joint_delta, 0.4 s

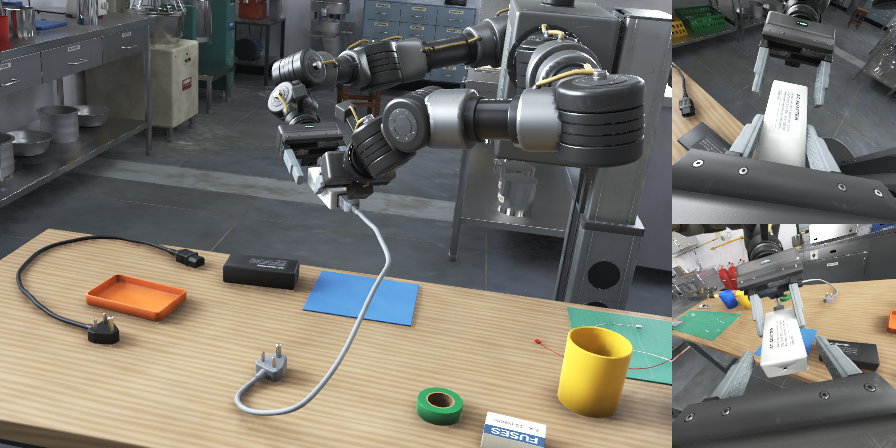R joints 75 -22 -74 45 -57 32 -140, 423 327 157, -49 79 -36, 86 51 -4, 85. L joints 80 99 -91 127 -32 23 -114, 390 380 156, 41 -71 -57, -86 -51 1, 55. Torso joints 727. Camera 197 1571 555, 15 -92 -36, -98 -18 7

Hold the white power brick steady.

R501486461500547511532500 L529500476500494501498490 T501
